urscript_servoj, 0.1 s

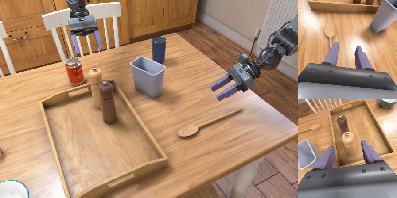R joints 86 55 -115 87 -10 9 -97, 654 -251 971, 57 55 -61, 69 -72 0, 72. L joints 54 56 -93 86 -8 13 -121, 561 216 849, 47 -67 -57, -82 -58 1, 44. Torso joints 629. Base. Camera 1310 271 1444, -69 -30 -66, -39 92 -1
servoj([1.5062, 0.9514, -2.0153, 1.5107, -0.1747, 0.1518, -1.6990]) # right
rq_move(60) # right
servoj([0.9439, 0.9720, -1.6170, 1.4953, -0.1481, 0.2273, -2.1159]) # left
rq_move(136) # left
set_torso([0.629])
set_base([0.000, 0.000, 0.0000])

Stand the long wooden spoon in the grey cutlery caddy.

servoj([1.5198, 0.9823, -2.0166, 1.5404, -0.1861, 0.1543, -1.7063]) # right
servoj([0.8749, 1.0491, -1.5801, 1.5540, -0.0623, 0.1145, -2.0456]) # left
rq_move(144) # left
